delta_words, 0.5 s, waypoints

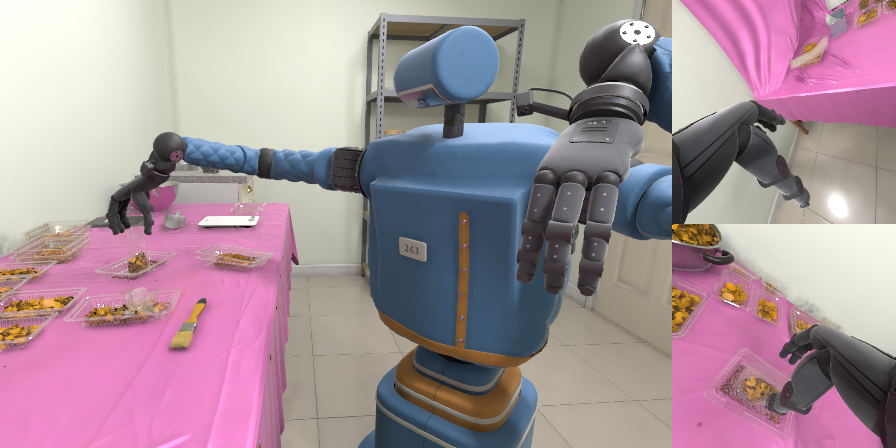R -491 225 929, 0 100 0, -99 0 15, 60, tips 17 8 124, 27 85 125, 6 85 125, -16 85 121. L 216 111 367, 1 100 0, 64 0 77, 96, tips 17 13 122, 29 -106 123, 6 -107 125, -18 -107 121. Camera 335, 0 22 98, 100 -1 0

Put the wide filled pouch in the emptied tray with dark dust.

R up 41 close 1t500500500i500500500m500499500r500500500 L right 0
